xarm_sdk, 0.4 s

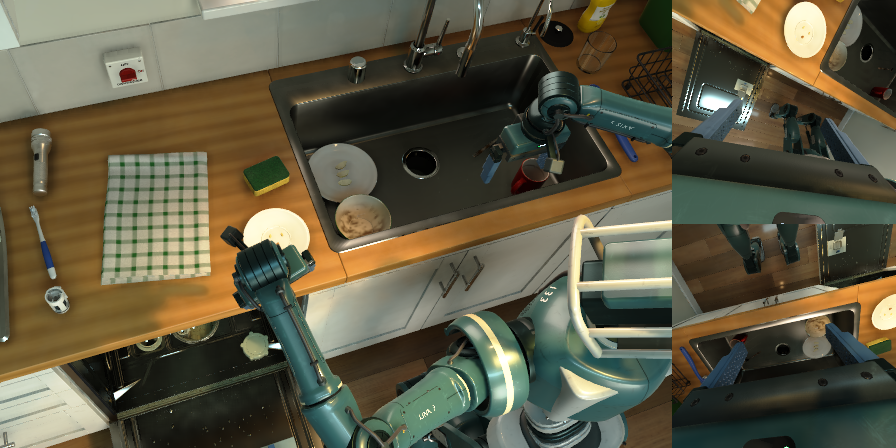R 350 41 1257, 0 0 -100, 0 100 0, 110. L 278 521 1196, 22 -21 -95, 21 -94 26, 110. Camera -150 671 2241, 43 -24 -87, -33 -94 9
right.set_servo_cartesian([349.7, 41.0, 1256.6, 180.0, 0.0, 180.0])
right.set_gripper_position(850)
left.set_servo_cartesian([278.4, 520.8, 1195.9, 164.8, -9.6, 14.9])
left.set_gripper_position(850)

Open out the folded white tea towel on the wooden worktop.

right.set_servo_cartesian([349.9, 41.1, 1256.8, 180.0, 0.0, 180.0])
left.set_servo_cartesian([328.0, 558.1, 1092.6, 157.2, -10.0, 17.8])
